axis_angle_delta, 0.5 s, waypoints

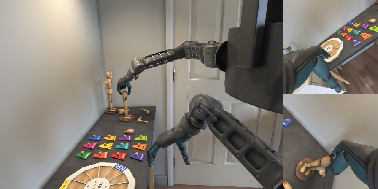R 397 -681 190, -12 -29 -95, 91 -41 1, 21, tips 16 22 124, 16 72 125, 6 45 63, -10 43 56. L 389 0 136, 0 -2 -100, -90 43 -1, 96, tips 15 12 123, 21 -106 124, 4 -106 125, -13 -107 122. Camera 607 481 524, -26 -92 -28, -96 28 -5

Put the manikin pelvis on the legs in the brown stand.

right position: 0.0 0.0 -0.9; gripper: 0.6; thumb: 0.2 2.0 -0.5; index: 0.2 -2.0 -0.5; middle: 0.0 0.0 0.0; ring: 0.0 0.0 0.0
left position: 0.0 0.0 0.0
